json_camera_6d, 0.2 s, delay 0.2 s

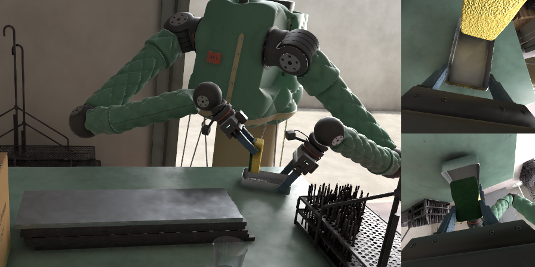R 161 41 1395, 68 73 10, 18 -29 94, 50. L 251 146 1410, -59 73 35, 19 -29 94, 89. Camera 1331, 10 -94 -31
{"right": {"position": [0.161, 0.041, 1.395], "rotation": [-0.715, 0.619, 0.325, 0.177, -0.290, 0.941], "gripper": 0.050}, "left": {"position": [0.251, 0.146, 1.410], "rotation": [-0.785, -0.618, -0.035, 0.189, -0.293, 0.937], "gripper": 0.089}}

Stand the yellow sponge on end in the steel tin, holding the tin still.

{"right": {"position": [0.160, 0.044, 1.397], "rotation": [-0.712, 0.619, 0.331, 0.179, -0.296, 0.938], "gripper": 0.049}, "left": {"position": [0.251, 0.146, 1.410], "rotation": [-0.785, -0.618, -0.035, 0.189, -0.294, 0.937], "gripper": 0.081}}
